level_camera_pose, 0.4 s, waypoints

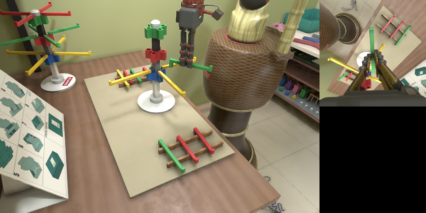R 98 349 698, -1 100 -1, -45 -2 -89, 11. Base. Camera 634, 0 62 78, 100 0 0
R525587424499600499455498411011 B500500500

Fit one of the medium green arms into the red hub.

R523578445500600500473500404001
